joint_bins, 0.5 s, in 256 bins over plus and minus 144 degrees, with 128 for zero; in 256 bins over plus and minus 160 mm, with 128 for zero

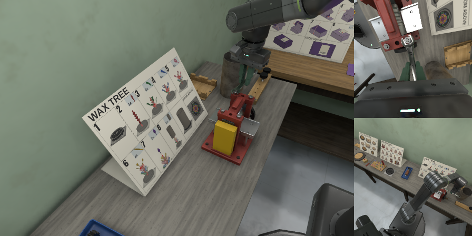R joints 28 36 80 0 63 73, 490 -301 181, 2 0 -100, 98 -19 2, 14. Torso joints 454. Camera 326 355 626, 42 -59 -69, -84 -54 -5

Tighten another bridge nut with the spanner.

128 130 125 128 129 119 0 128
